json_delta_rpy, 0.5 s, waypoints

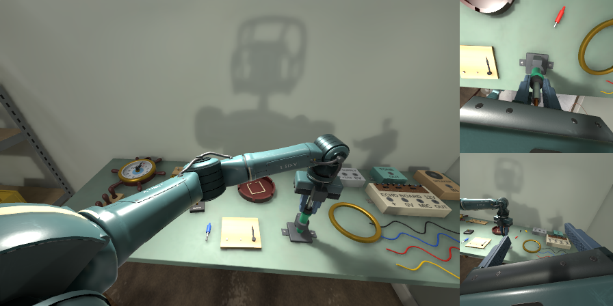R 323 -340 378, 87 48 -7, 47 -80 37, 110. L 532 3 131, 0 1 -100, 28 -96 -1, 24. Base. Head 28 34. Camera 108 42 567, 73 39 -55, 47 -88 0

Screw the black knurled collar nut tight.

{"right": {"position": {"x": 0.0, "y": -0.1, "z": 0.0}}, "left": {"position": {"x": 0.0, "y": 0.0, "z": 0.2}, "rotation": {"roll": -0.6, "pitch": 0.3, "yaw": -62.4}, "grip": 0.00}, "base": {"forward": -0.1, "left": 0.0, "turn_left": 0.0}}
